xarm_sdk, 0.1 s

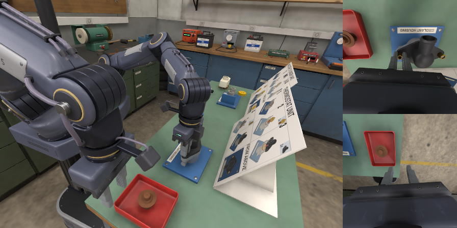R 478 -336 171, 0 0 -100, 0 -100 0, 36. L 564 -89 93, 0 0 -100, 23 97 0, 12. Camera 642 -484 493, -28 80 -54, 93 36 6
right.set_servo_cartesian([477.6, -336.2, 170.9, -180.0, 0.0, 0.0])
right.set_gripper_position(278)
left.set_servo_cartesian([564.0, -88.6, 93.3, -180.0, -0.2, 166.4])
left.set_gripper_position(94)

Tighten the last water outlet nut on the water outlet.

right.set_servo_cartesian([477.6, -336.0, 171.0, -180.0, 0.0, 0.0])
left.set_servo_cartesian([565.1, -88.1, 93.5, -180.0, -0.3, 148.9])
left.set_gripper_position(210)
